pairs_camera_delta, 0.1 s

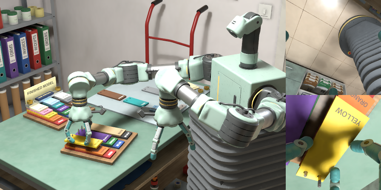R -247 179 1806, 2 95 31, -39 30 -87, 63, tips 0 -44 147, 31 21 146, -31 21 146. L 84 168 1490, 1 90 43, -38 -39 84, 142, tips 0 82 147, 71 -41 147, -71 -41 147. Base. Camera 1840, -1 -90 -43

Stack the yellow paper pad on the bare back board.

R: position x=+1 y=+11 z=+5 grip=-15 thumb thumb_x=+0 thumb_y=+6 thumb_z=-1 index index_x=+0 index_y=-3 index_z=+0 middle middle_x=+0 middle_y=-3 middle_z=+0 | L: position x=+0 y=+0 z=+0 rotation rx=+0.0 ry=+0.0 rz=-0.1 | base forward=+0 left=+0 turn_left=+0.0
